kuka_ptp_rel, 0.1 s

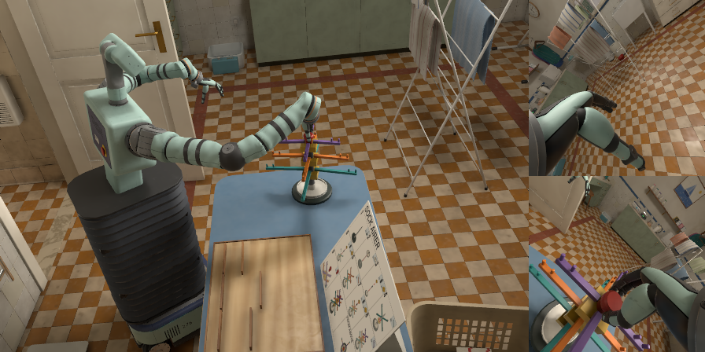R joints 67 77 -34 64 139 -101 -15, 567 -436 262, -1 0 -100, 64 77 -1, 28, tips 10 18 104, 21 58 105, 5 58 105. L joints 49 65 -32 122 80 -101 88, 505 240 150, 0 0 -100, -100 0 0, 81, tips 13 10 103, 18 -89 104, 3 -90 105. Torso joints 223. Base. Camera -260 -1679 1256, 36 71 -61, 85 -52 -10

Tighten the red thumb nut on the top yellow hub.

R: PTP_REL {A1 -1.31, A2 2.79, A3 -1.09, A4 5.38, A5 -5.73, A6 6.09, A7 9.18}
R: GRIP(12.7)
R: SET_thumb({thumb_x 0.5, thumb_y -0.9, thumb_z 0.0})
